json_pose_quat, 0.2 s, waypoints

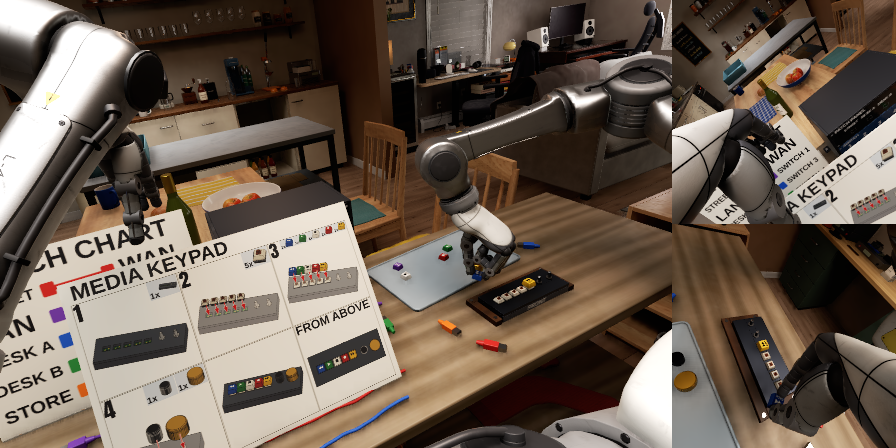R 507 -63 82, 22 8 -97, -74 -64 -22, 3, tips 16 37 134, 17 64 135, 7 48 68, -11 47 61. L 534 453 333, 0 0 -100, -100 0 0, 104, tips 9 10 133, 25 -112 135, 7 -113 135, -11 -113 131. Base. Camera -8 359 516, 86 -26 -43, -34 -93 -13
{"right": {"position": [0.507, -0.063, 0.082], "rotation": [0.083, -0.902, 0.416, -0.082], "gripper": 0.003, "thumb": [0.016, 0.037, 0.134], "index": [0.017, 0.064, 0.135], "middle": [0.007, 0.048, 0.068], "ring": [-0.011, 0.047, 0.061]}, "left": {"position": [0.534, 0.453, 0.333], "rotation": [0.002, 0.707, -0.707, 0.000], "gripper": 0.104, "thumb": [0.009, 0.010, 0.133], "index": [0.025, -0.112, 0.135], "middle": [0.007, -0.113, 0.135], "ring": [-0.011, -0.113, 0.131]}, "base": [0.000, 0.000, 0.000]}

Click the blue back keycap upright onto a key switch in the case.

{"right": {"position": [0.489, -0.078, 0.078], "rotation": [0.034, -0.801, 0.597, -0.023], "gripper": 0.001, "thumb": [0.016, 0.045, 0.132], "index": [0.018, 0.056, 0.133], "ring": [-0.011, 0.046, 0.061]}, "left": {"position": [0.534, 0.454, 0.332], "rotation": [0.001, 0.707, -0.707, 0.000]}}
